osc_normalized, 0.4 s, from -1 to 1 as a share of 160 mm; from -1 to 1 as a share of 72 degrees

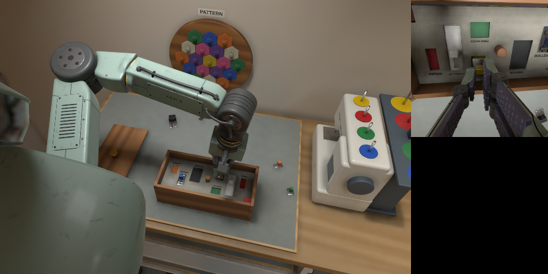R 547 -207 105, 9 12 -99, -1 99 12, 9. Base. Camera 70 -277 788, 64 15 -76, 23 -97 0

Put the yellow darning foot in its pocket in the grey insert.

[-0.008, -0.014, -0.036, -0.003, 0.002, 0.000, 1.00, 0.000, 0.000, 0.000]
